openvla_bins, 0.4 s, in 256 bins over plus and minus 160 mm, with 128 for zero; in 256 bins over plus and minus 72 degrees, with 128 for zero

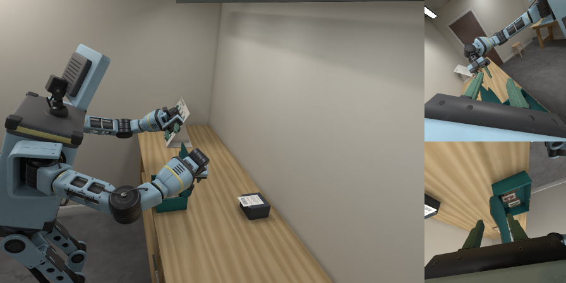R -93 171 1253, -18 48 86, -98 -5 -18, 50. L -207 -35 1408, 3 54 -84, -77 55 32, 50. Base. Camera 1754, 10 -91 -41

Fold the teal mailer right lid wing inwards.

128 128 128 128 128 128 116 140 138 191 115 91 162 116 128 128 128
